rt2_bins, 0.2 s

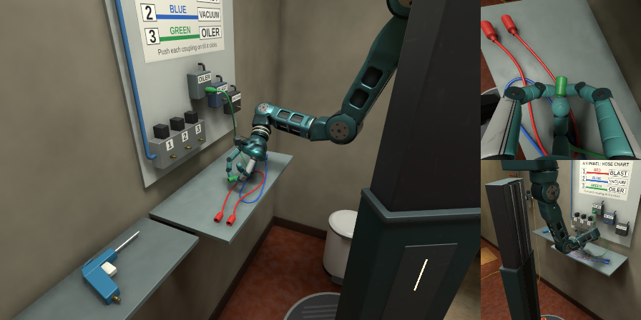R 197 404 42, -19 54 -82, 98 18 -10, 20, tips 0 -17 146, 14 8 150, 18 -11 99. Base. Camera -584 418 502, 89 -3 -45, -5 -100 -2

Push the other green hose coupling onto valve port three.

0 124 122 149 124 126 86 245 128 128 128 128 128 128 128 128 128 128 128 128
